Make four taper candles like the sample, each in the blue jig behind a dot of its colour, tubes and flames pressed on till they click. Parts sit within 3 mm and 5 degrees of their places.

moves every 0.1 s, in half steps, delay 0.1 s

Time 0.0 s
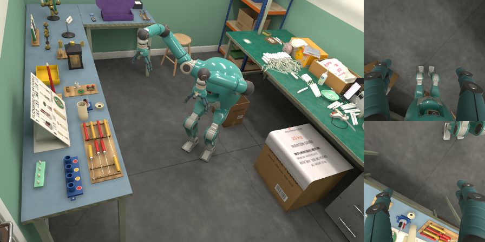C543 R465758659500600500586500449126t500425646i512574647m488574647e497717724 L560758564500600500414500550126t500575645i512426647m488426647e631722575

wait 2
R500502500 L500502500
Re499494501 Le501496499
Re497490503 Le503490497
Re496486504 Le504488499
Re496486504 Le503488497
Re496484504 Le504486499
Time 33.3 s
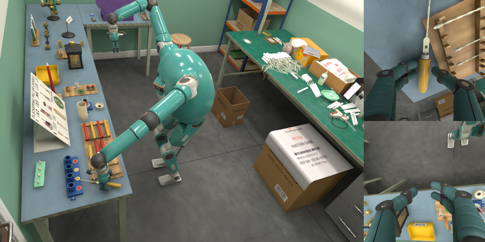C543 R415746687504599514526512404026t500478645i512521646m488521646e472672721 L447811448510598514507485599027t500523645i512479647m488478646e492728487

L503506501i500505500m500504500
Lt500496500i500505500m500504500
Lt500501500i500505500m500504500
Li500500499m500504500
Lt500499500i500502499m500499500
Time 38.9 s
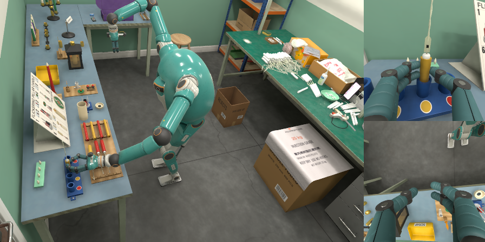C543 R415746687504599514526512404026t500478645i512521646m488521646e472672721 L395798464402508484484498599016t500518645i512486646m488485646e510747482

hold
Lt500493498i500507498m500504499
Lt500499500i500500501m500501500
Lt500501500i500498500m500498500
Lt500503500i500497500m500497500
Lt500503499i500497499m500497499
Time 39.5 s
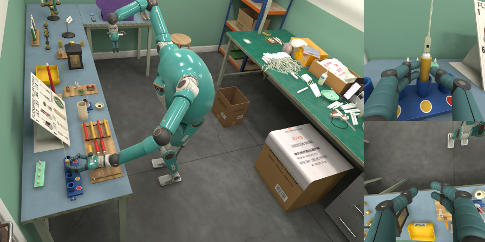C543 R415746687504599514526512404026t500478645i512521646m488521646e472672721 L395798464402508484484498599018t500519646i512484647m488484646e510747482

Lm500498500
Lt500501500i500496500m500498500
Lm500498500
L505498501m500498500
L515498502m500498501
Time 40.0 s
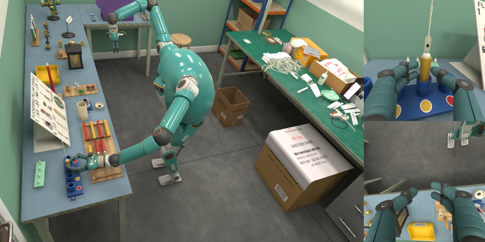C543 R415746687504599514526512404026t500478645i512521646m488521646e472672721 L395798464402508484484498599025t500522645i512480646m488481646e510747482

L535496505
L556492508501498502500t500501500
L560488511507492500500
L546492510517482497500
L525494511525476495500
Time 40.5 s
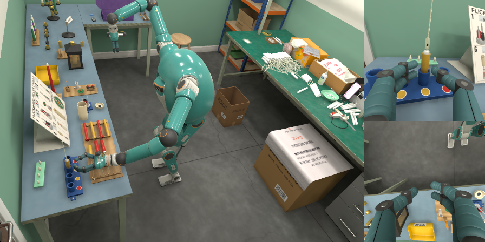C543 R415746687504599514526512404026t500478645i512521646m488521646e472672721 L405796466402508482481496598027t500523645i512479647m488478647e519744478

L508496509526474494500
L502496508526472494500e487482498
L500496507526472494500
L500498507526472494500
L500496507528472492500
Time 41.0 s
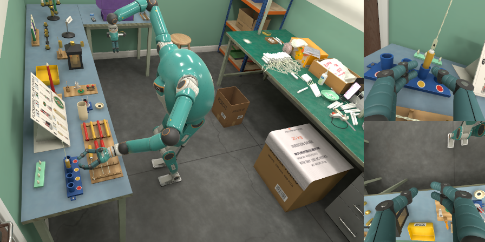C543 R415746687504599514526512404026t500478645i512521646m488521646e472672721 L409795467410520462458476587027t500523645i512479647m488478647e520739476

L500496507528472492500
L500496507527472491500
L500498507527474491500
L500496507527474491500
L501496509527474491500
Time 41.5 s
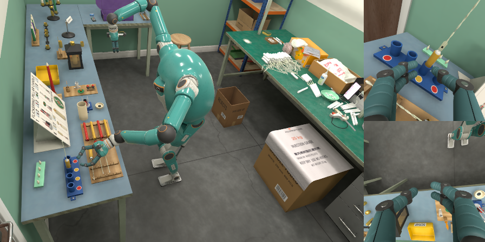C543 R415746687504599514526512404026t500478645i512521646m488521646e472672721 L409794469423537447436460565027t500523645i512479647m488478647e515736477

L500494512527474491500
L503494512529476490500
L503494512530476487500
L501492513530478487500
L500494516531478486500
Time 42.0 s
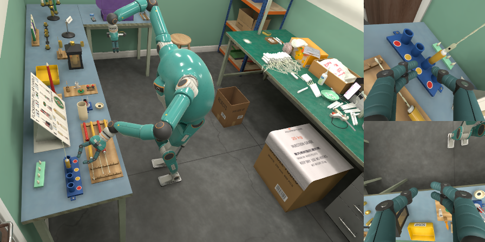C543 R415746687504599514526512404026t500478645i512521646m488521646e472672721 L410793472441557444420453537027t500523645i512479647m488478647e509733479

L502494515531480486500
L503494517530482484500
L504494519532482483500
L502492520532482483500
L502494520532484483500
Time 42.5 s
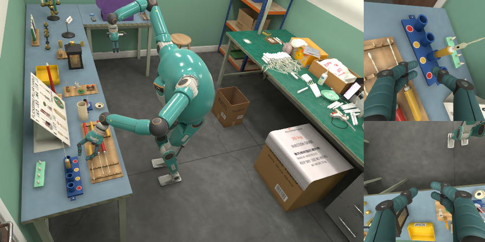C543 R415746687504599514526512404026t500478645i512521646m488521646e472672721 L411792477461581456409459505027t500523645i512479647m488478647e502729481

L503494521532486483500
L503494521532486483500
L504492523532486483500
L504494523534488482500
L503494521534488482500
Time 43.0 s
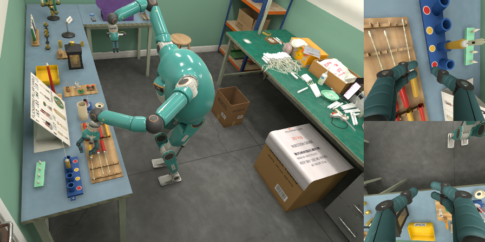C543 R415746687504599514526512404026t500478645i512521646m488521646e472672721 L412791483478594476405474484027t500523645i512479647m488478647e498728483

L503494521532486483500
L505496520532486483500
L504506519528488485500
L502524515522492489500
L500534512515494494500
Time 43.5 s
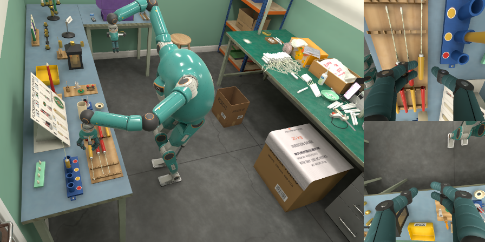C543 R415746687504599514526512404026t500478645i512521646m488521646e472672722 L414790489494600503405495468027t500523645i512479647m488478647e492729488

L500534507
L501522502
L500510500
hold
hold
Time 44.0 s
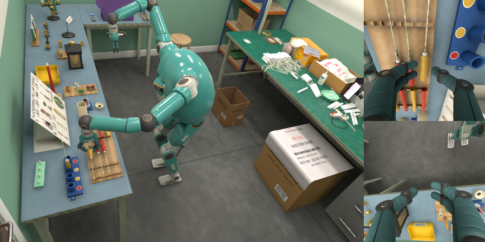C543 R415746687504599514526512404026t500478645i512521646m488521646e472672722 L414797491497599509406500465027t500523645i512479647m488478647e490733490

hold
hold
L500508500
L499518503
L499534505499502498500
L497544507
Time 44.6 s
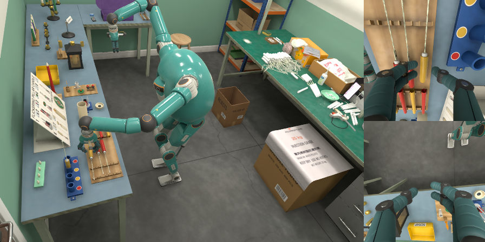C543 R415746687504599514526512404026t500478645i512521646m488521646e472672721 L414800491497600509406500466027t500523645i512479647m488478647e490734490

L497546507500502500500
L498540504
L498532501
L500524500
hold
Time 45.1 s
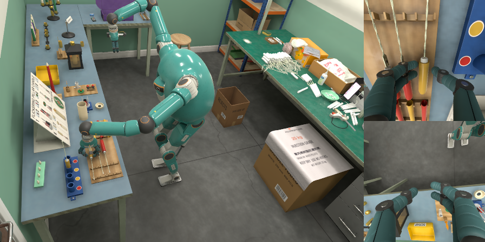C543 R415746687504599514526512404026t500478645i512521646m488521646e472672722 L413810492497600509406500467027t500523645i512479647m488478647e488739493

L500502500
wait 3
Lt500496500i500505500m500505500
hold
Lt500496500i500505500m500505500
Lt500496500i500505500m500506500
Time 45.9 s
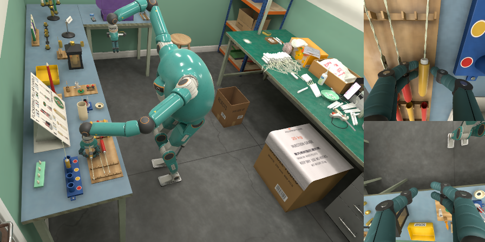C543 R415746687504599514526512404026t500478645i512521646m488521646e472672721 L413811492497600509406500467022t500520645i512482647m488481647e488740493

Lt500501500i500505500m500506500
Lt500498499i500502499m500502499
Lt500491496i500505497m500505497
Lt500484494i500508496m500508496
L500496500t500484494i500510496m500510496
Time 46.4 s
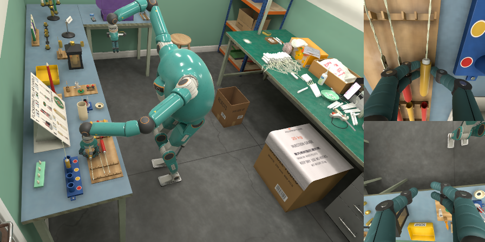C543 R415746687504599514526512404026t500478645i512521646m488521646e472672721 L413811492497600509406500467018t500519645i512485646m488485647e488740493

L500486500t500486495m500511496e501486497
L500466500i500511496
L499446498498500501500
L501440495492506502500
L500442484480512505500
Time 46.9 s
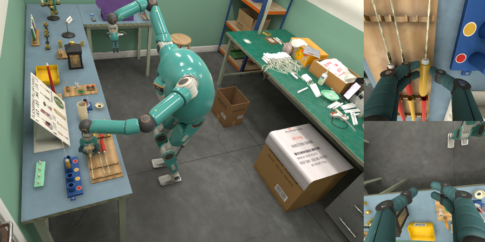C543 R415746687504599514526512404026t500478645i512521646m488521646e472671721 L413804492497600509406500467016t500517645i512485646m488485646e489736491

L499452475472516508500
L498464473470518509500
L498472473468518510500
L498476473468518510500
L497474472469520511500
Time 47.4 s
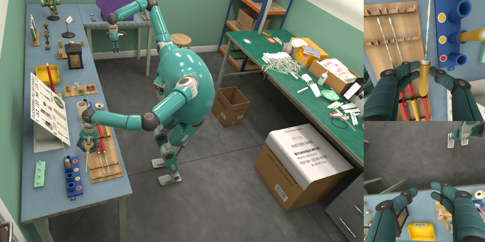C543 R415746687504599514526512404026t500478645i512521646m488521646e472672721 L413792486490598486402487482016t500517645i512485646m488485646e492729487

L497474472469520511500
L498474473468518510500
L498476473468518510500
L498478473468518510500
L497480472468518510500
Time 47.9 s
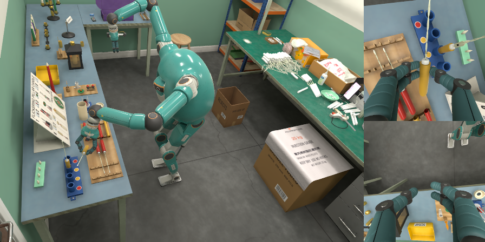C543 R415746687504599514526512404026t500478645i512521646m488521646e472672721 L411785477474588459403475507016t500517645i512485646m488485646e499724483

L495482473468518510500
L495482473468518510500
L496486474468520510500
L495488473468520510500
L494490474468518510500
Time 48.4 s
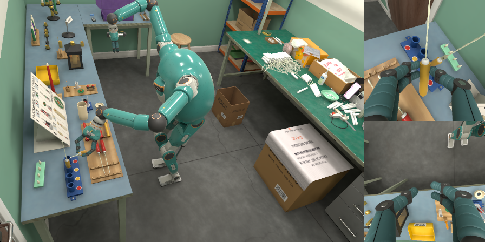C543 R415746687504599514526512404026t500478645i512521646m488521646e472672721 L410780470460572443408473529016t500517645i512485646m488485646e503723481

L492490475468518510500
L493496476468518510500
L490498476468518510500
L490500476470520509500
L489502474468518510500
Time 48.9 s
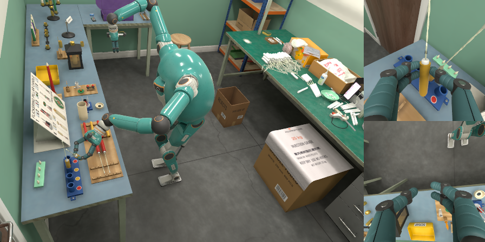C543 R415746687504599514526512404026t500478645i512521646m488521646e472672721 L408777463444550433418478552016t500517645i512485646m488485646e507725479

L489504474468518510500
L487506478468520510500
L487506475468518510500
L488506477468518510500
L487508478472516508500
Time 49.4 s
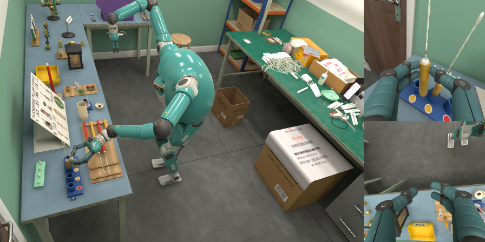C543 R415746687504599514526512404026t500478645i512521646m488521646e472672721 L404778456430525433430490570016t500517645i512485646m488485646e509730478

L485514479476514507500
L485518483484510505500
L488520488
L491514493498502501500
L498508497e492500502
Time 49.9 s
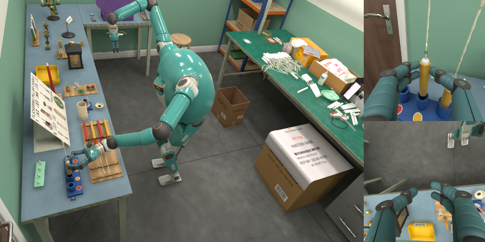C543 R415746687504599514526512404026t500478645i512521646m488521646e472672721 L400781451422510438438500579016t500517645i512485646m488485646e508736480

L501502497
hold
hold
hold
L500506500
L498514501499500498500
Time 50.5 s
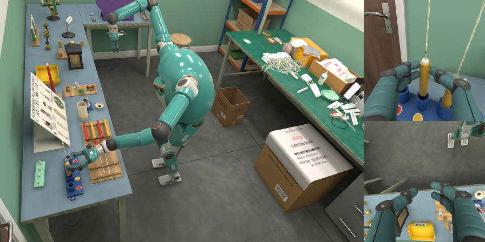C543 R415746687504599514526512404026t500478645i512521646m488521646e472672721 L400782451422510439438500579016t500517645i512485646m488485646e507736480

L498524501
L500530500
L500534500
L500534500
L500528500
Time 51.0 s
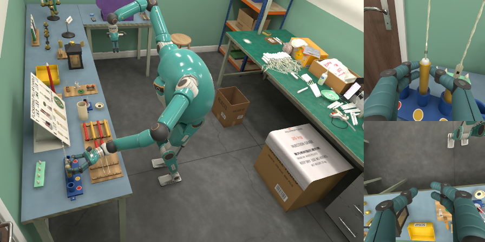C543 R415746687504599514526512404026t500478645i512521646m488521646e472672721 L400789451422510439438501579016t500517645i512485646m488485646e506740481

L500524500
L500520500
L500514500
L500506500
hold
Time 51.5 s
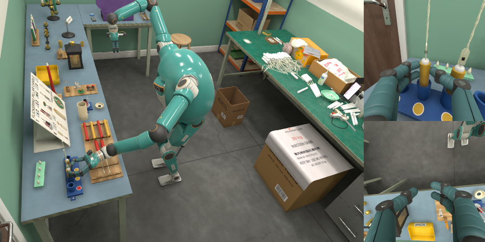C543 R415746687504599514526512404026t500478645i512521646m488521646e472672721 L400795451422510439439501579016t500517645i512485646m488485646e505744483

hold
Lt500490497i500508498m500509497
Lt500497499i500503499m500503499
Lt500501500i500499500m500499500
Lt500502500i500498500m500498500
Lt500503500i500497500m500497500
Lm500497500
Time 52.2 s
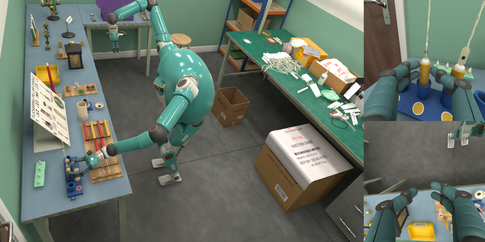C543 R415746687504599514526512404026t500478645i512521646m488521646e472672721 L400795451422510439439501579020t500520645i512483647m488483647e505744483

hold
Li500497500m500497500
L501500502
L509498507
L517496513t500501500
L533494524502498499500
L545492536
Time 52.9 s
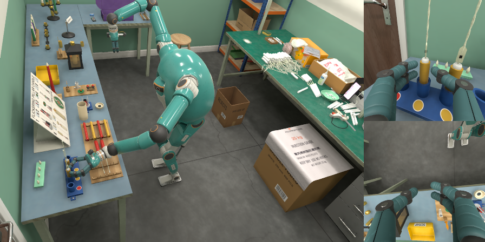C543 R415746687504599514526512404026t500478645i512521646m488521646e472672721 L401794452422510439439501579026t500522645i512479647m488479647e506743482

L544492550510492497500
L537494557519484496500
L522496557525480495500
L512500551528478492500
L506500550528476492500
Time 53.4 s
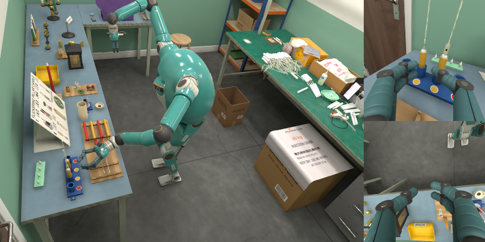C543 R415746687504599514526512404026t500478645i512521646m488521646e472672721 L411793465429520433431493572027t500523645i512479647m488479647e510740480

L507500547528476492500
L507502547528476492500
L506502545528476492500
L507500543529478494500
L505498539529478494500
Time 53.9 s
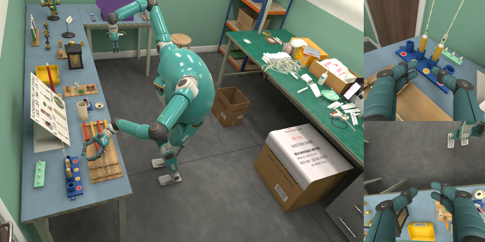C543 R415746687504599514526512404026t500478645i512521646m488521646e472672721 L414794478446543427416482552027t500523645i512479647m488479647e503740483

L505500536528478492500
L506500534530478491500
L507498531531480493500
L505496527529480494500
L504498523529480494500
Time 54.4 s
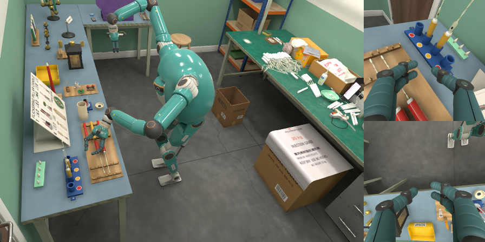C543 R415746687504599514526512404026t500478645i512521646m488521646e472672721 L416794487463565433407476528027t500523645i512479647m488479647e498740486

L504498523531480493500
L505496520532480495500
L506496518532482495500
L506496515532482495500
L506496515532482495500
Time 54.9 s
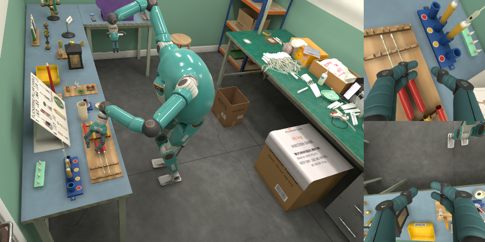C543 R415746687504599514526512404026t500478645i512521646m488521646e472672721 L418794494478583449403477503027t500523645i512479647m488479647e495740487

L505496513532482495500
L504496511532482495500
L503496510534482494500
L505496509532484495500
L505496509532484495500
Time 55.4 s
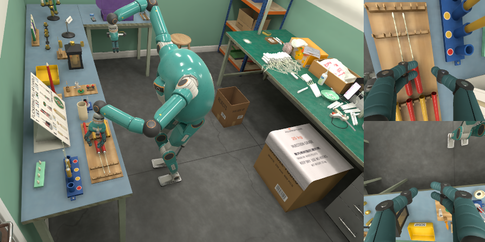C543 R415746687504599514526512404026t500478645i512521646m488521646e472672721 L419793498490597477404485479027t500523645i512479647m488479647e496740487

L505496509532482495500
L506498510532482495500
L505502509530484496500
L504518507523488496500
L502534508517492497500
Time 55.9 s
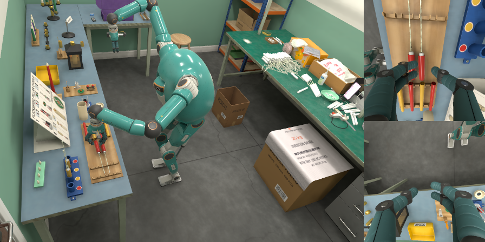C543 R415746687504599514526512404026t500478645i512521646m488521646e472672722 L421793501495600502407496462027t500523645i512479647m488479647e497741487

L500536507
L499526503
L500512500
hold
L500502500500498500500
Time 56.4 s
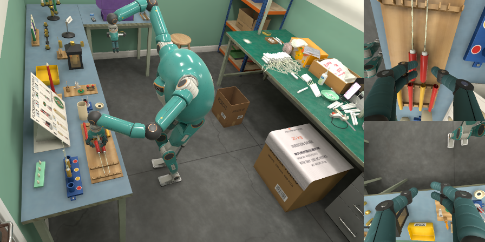C543 R415746687504599514526512404026t500478645i512521646m488521646e472672721 L421800502496600509409500459027t500523645i512479647m488479647e497745488

hold
L500500500
hold
hold
L498510501
L497522499
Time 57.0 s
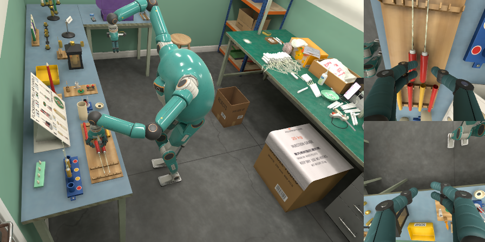C543 R415746687504599514526512404026t500478645i512521646m488521646e472672721 L421800502496600509409500458027t500523645i512479647m488479647e497745488

L498536501
L498540501498502501500
L499536503e500508504
L498526501500500500500
L498518501
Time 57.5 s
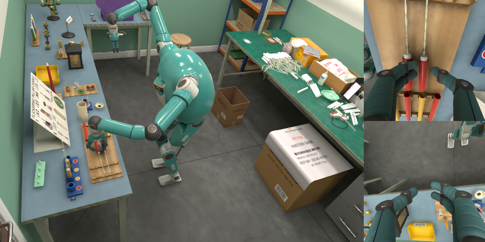C543 R415746687504599514526512404026t500478645i512521646m488521646e472671721 L421809502496600508409500459027t500523645i512479646m488479647e497748490

L500516500
hold
L502504499i500499500
hold
hold
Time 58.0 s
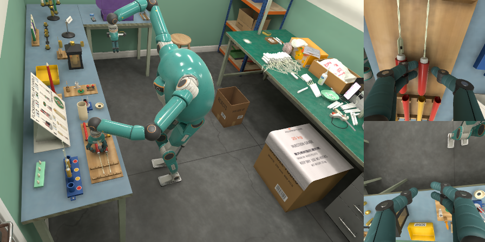C543 R415746687504599514526512404026t500478645i512521646m488521646e472671721 L421811503496600509409500459026t500523645i512480646m488479647e497749490

Li500498501
Li500497501
hold
Li500497501
Lt500497500i500502501m500504500
Lt500496500i500504500m500505500
Lt500496500i500505500m500505500
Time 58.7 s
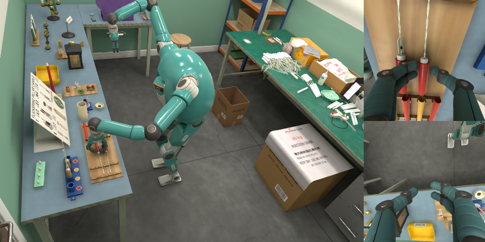C543 R415746687504599514526512404026t500478645i512521646m488521646e472671721 L421811503496600509409500459026t500522645i512480647m488479647e497749490

Lt500496500i500505500m500505500
Lt500501500i500499500m500505500
Lt500497499i500502499m500502499
Lt500491497i500506498m500506498
Lt500485494i500510496m500509496
